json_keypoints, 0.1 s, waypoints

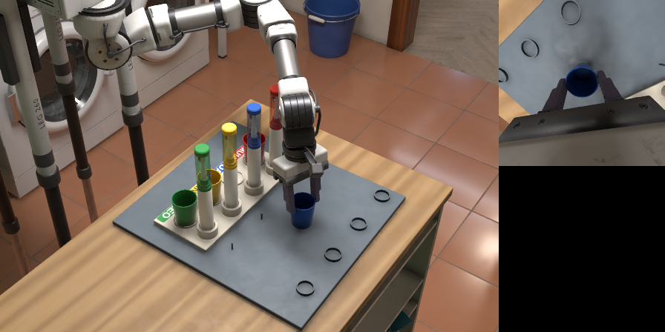R 783 5 78, 15 -5 -99, -35 -94 0, 55. Base. Camera 1347 -955 1151, -45 61 -66, 81 59 -1
{"arm": {"points": [765.6, 10.9, 196.3, 796.3, 39.6, 77.9, 770.0, -30.5, 77.7]}, "base": [0.0, 0.0, 0.000]}

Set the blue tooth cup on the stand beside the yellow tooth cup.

{"arm": {"points": [765.3, 10.4, 276.3, 795.8, 38.3, 158.0, 770.5, -29.2, 157.6]}, "base": [0.7, -0.5, 0.000]}
